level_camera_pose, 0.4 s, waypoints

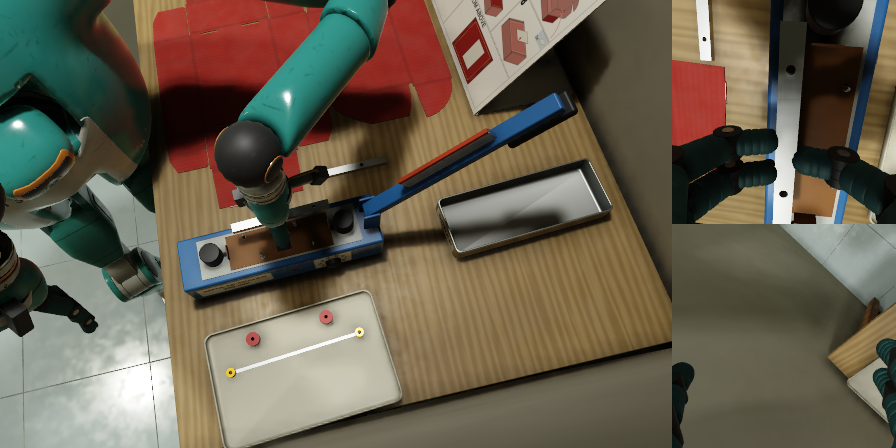R -360 544 50, -23 88 -42, 52 48 71, 126, tips 0 -75 146, 12 74 147, -12 74 147. L -119 720 277, -1 100 7, 25 7 -97, 8, tips 0 14 129, 12 -11 130, -12 -11 131. Base. Camera 829, -4 94 34, 100 5 0
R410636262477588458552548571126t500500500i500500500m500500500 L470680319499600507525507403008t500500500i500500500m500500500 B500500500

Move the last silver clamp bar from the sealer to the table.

L478680346499600507525507403000t500492496i500506497m500506497
